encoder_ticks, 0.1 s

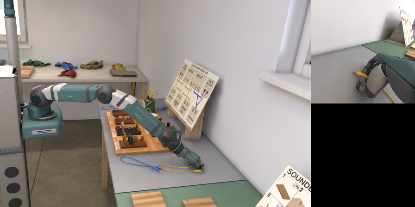R joints 32 74 52 3 48, 768 -407 -3, 54 19 -82, 36 -93 2, 2, tips 18 34 105, 18 57 107, 6 44 66. Torso joints 649. Base. Camera 38 -1443 755, 39 86 -33, 92 -39 7
2416,2893,2645,2082,2598,2,18,34,105,18,57,107,6,44,66,649,0,0,2048

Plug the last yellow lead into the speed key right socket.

2414,2882,2705,1982,2675,0,18,35,105,19,56,107,6,44,68,649,0,0,2048
